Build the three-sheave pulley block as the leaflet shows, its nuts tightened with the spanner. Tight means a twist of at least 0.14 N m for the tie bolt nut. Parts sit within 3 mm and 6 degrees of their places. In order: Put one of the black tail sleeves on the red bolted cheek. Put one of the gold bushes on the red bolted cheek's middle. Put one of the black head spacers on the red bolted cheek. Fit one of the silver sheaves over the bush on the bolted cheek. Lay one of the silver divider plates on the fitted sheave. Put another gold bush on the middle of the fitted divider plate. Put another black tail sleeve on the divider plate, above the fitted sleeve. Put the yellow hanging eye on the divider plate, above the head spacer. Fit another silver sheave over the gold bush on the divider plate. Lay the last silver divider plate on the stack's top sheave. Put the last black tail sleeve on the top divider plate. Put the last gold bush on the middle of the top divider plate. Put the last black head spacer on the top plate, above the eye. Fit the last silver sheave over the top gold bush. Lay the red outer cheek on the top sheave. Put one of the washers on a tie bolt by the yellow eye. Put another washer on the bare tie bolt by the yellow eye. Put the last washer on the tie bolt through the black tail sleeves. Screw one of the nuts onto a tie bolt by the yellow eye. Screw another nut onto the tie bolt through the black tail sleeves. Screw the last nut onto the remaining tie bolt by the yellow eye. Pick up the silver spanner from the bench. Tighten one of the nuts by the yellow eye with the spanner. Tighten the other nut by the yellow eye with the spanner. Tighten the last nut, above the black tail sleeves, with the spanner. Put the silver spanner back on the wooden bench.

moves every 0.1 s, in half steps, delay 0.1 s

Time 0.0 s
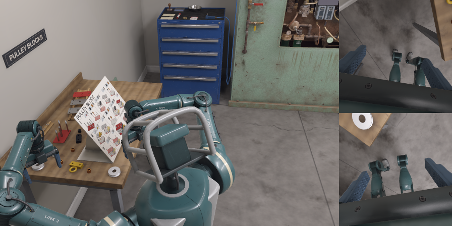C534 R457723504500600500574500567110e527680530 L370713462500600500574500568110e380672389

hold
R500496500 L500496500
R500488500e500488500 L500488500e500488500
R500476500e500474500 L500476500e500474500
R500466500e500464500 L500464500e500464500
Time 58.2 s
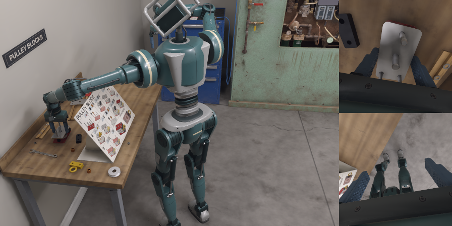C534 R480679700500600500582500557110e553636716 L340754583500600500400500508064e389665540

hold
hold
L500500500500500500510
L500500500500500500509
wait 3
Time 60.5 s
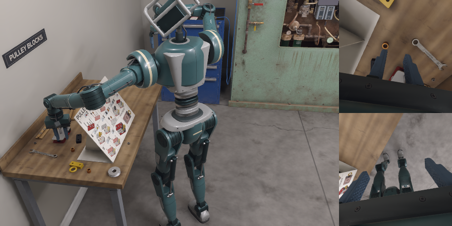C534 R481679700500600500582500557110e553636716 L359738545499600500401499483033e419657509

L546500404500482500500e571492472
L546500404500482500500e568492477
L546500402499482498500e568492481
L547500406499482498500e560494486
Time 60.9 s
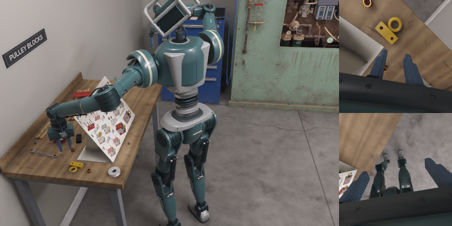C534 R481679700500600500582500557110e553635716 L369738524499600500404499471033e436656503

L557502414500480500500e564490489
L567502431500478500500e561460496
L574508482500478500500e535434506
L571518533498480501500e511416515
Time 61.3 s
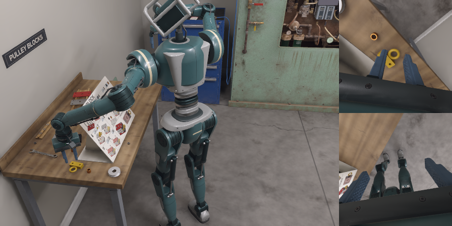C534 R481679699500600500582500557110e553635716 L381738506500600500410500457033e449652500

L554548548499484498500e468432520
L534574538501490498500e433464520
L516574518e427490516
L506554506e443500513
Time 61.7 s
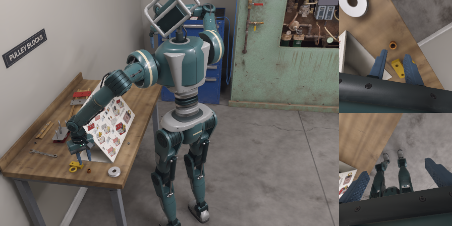C534 R481679700500600500582500557110e553636716 L393748513500600500415500447033e444638504

L501528502
L500508500
hold
hold
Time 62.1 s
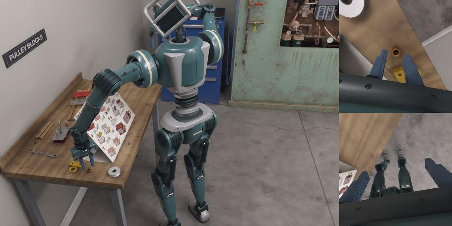C534 R481679700500600500582500557110e553636716 L394755514500600500416500446033e436639506

L498512501
L498526501
L498532501498500501500
L498528499
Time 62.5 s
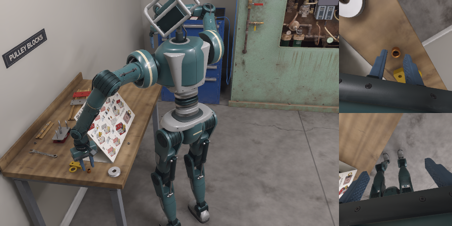C534 R481679700500600500582500557110e553636716 L394758514500600500416500446033e434640506

L500522500
L500514500
L500508500
hold
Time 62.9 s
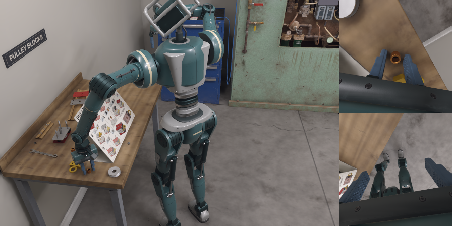C534 R481679700500600500582500557110e553636716 L393762514500600499416499446033e431643506

hold
L500500500500500500477
hold
hold
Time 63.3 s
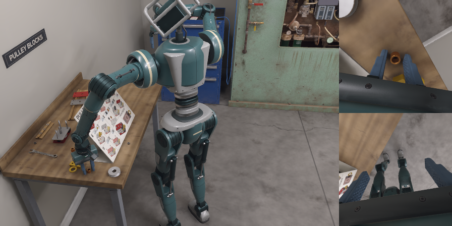C534 R481679700500600500582500557110e553636716 L393763514500600499416499446027e430643506

hold
hold
hold
L500476500
L500448500
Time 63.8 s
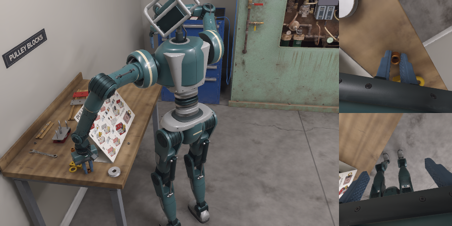C534 R481679700500600500582500557110e553636716 L393763514500600499416499446018e430643506

L501418498e555456496
L498402494e554442505
L483402478502504499500e539444511
L464418463502508499500
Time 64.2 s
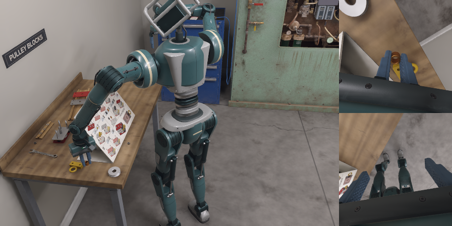C534 R481679700500600500582500557110e553635716 L393747513499600499416499446018e439634507

L438450462500514500500
L422482478500518500500
L422498526500520500500
L434502570500518500500
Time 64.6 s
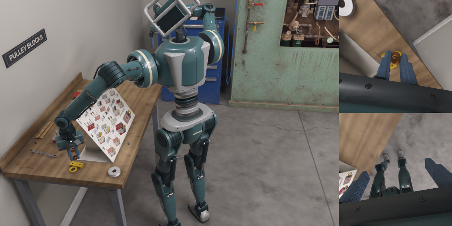C534 R481679699500600500582500557110e553635716 L382735507500600500411500455018e439633507

L446500596498516501500e443510517
L451500601499516502500e445512519
L451500601501516502500
L451500601502514499500
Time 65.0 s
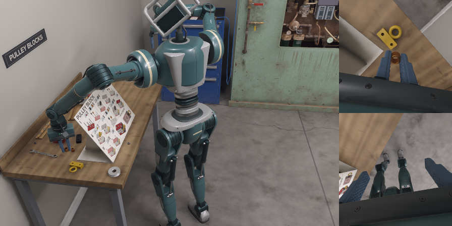C534 R481679700500600500582500557110e553636716 L369735524499600499406499466018e426635511

L451500601500514500500
L451500601500514500500
L451500601500514500500
L451500601500516500500e443546532
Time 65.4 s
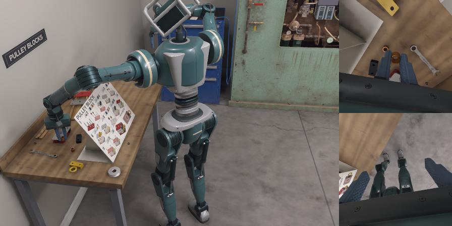C534 R481679700500600500582500557110e553635716 L359735543499600499403499476018e413639517

L453500600501516502500e445554533
L451500601501514502500
L453498600500514500500
L457502593500514500500
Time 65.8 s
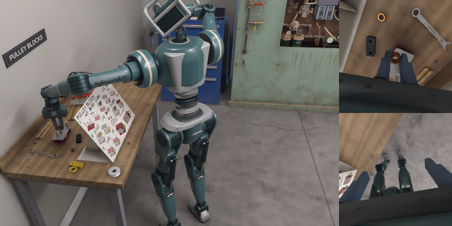C534 R481679700500600500582500557110e553635716 L347735567499600499401499488018e401650525

L468514566501510502500
L481526539501506502500
L493520517
L497508505
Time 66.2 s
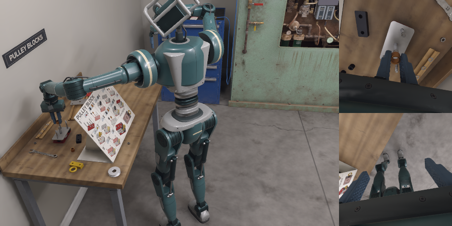C534 R480679700500600500582500557110e553635716 L340738582499600499400499495018e393660534

hold
hold
L500514500
L500526500
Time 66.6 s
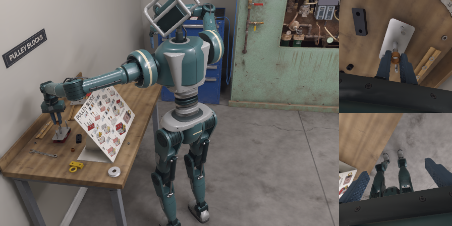C534 R481679700500600500582500557110e553635716 L340739583499600499400499496018e392661535

L500526500
L499516498
L500512500
L500512500
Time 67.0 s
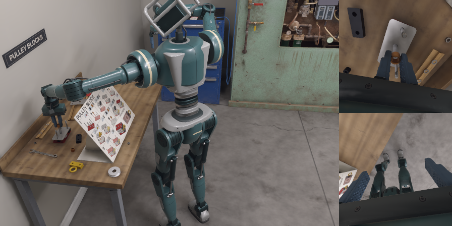C534 R481679700500600500582500557110e553635716 L340744583499600499400499496018e391662536

hold
hold
hold
L500522500
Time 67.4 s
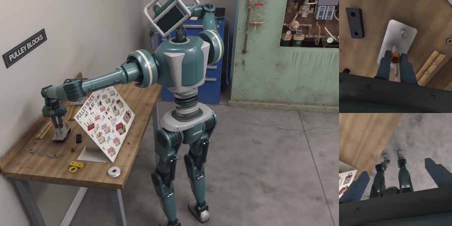C534 R481679700500600500582500557110e553635716 L340745583499600499400499496018e391663536

L500542500
L501548502
L498536501
L500520500
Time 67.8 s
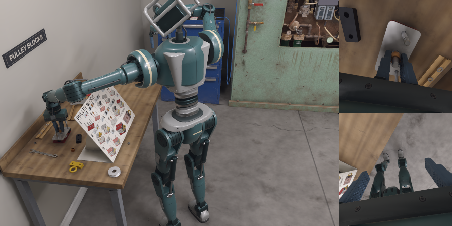C534 R480679700500600500582500557110e553635716 L340752583499600499400499496018e390665538

hold
hold
hold
L500500500500500500510
hold
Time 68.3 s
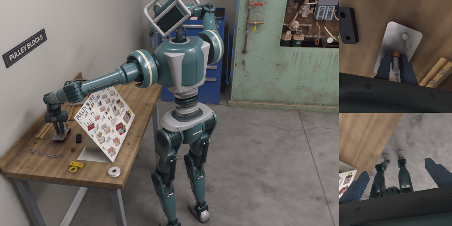C534 R481679700500600500582500557110e553635716 L340754583499600499400499496018e390666538

hold
hold
L500488500
L500466500
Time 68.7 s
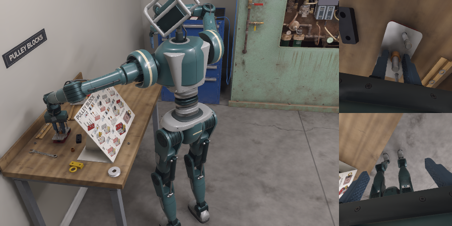C534 R481679700500600500582500557110e553635716 L340754583499600499400499496028e390666538

L498438499
L494414495499504502500
L483404484496512507500
L465404469492524515500
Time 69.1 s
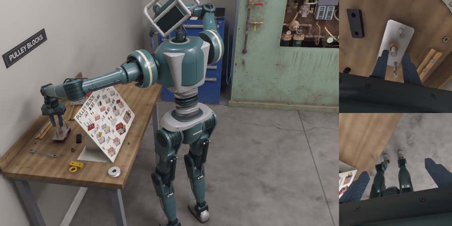C534 R481679700500600500582500557110e553635716 L339740582497600499400497498028e392662535

L465422473494534521500
L482446495498540521500
L511480528503542518504
L539514559510542514500
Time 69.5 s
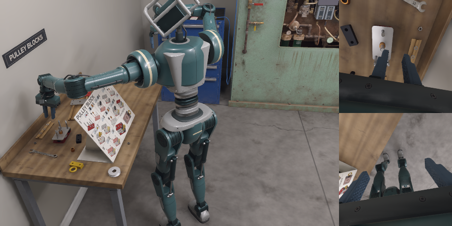C534 R481679699500600500582500557110e553635716 L334725579482598498404483523028e396656530

L557536579515542508500
L562542586518540503500
L562544586518540503500
L564544587520540502500
